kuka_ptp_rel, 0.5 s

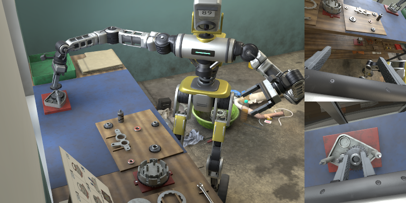R joints 59 96 -62 58 -90 69 12, 310 -763 968, 23 -26 -94, -75 -66 -1, 26. L joints 22 54 10 112 -72 93 -26, 397 256 1070, 24 -78 -57, -91 -39 16, 110. Torso joints 400. Base. Camera 1705 242 1864, -81 -26 -53, -30 95 -2

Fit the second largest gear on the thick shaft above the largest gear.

R: PTP_REL {A1 -3.41, A2 -0.75, A3 -5.24, A4 -0.47, A5 4.57, A6 -7.36, A7 -0.03}
R: GRIP(0.4)
L: PTP_REL {A1 -0.06, A2 0.00, A3 0.07, A4 -0.01, A5 0.02, A6 0.02, A7 -0.04}
